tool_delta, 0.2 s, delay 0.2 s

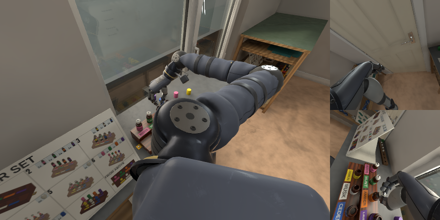R -32 477 516, 0 100 0, -96 0 -29, 11, tips 15 33 124, 24 59 125, 5 59 125, -10 42 56, -22 42 51. L -452 150 -305, 0 100 0, 97 0 -22, 96, tips 15 12 123, 21 -106 124, 4 -106 125, -13 -107 122, -28 -104 102. Base. Head -77 46. Camera 625, 0 72 69, 100 0 0

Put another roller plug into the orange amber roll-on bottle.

R501500511500500500489t503531486i497483493m500486493r500501500l500500500 L500500500 B500500500 E500500
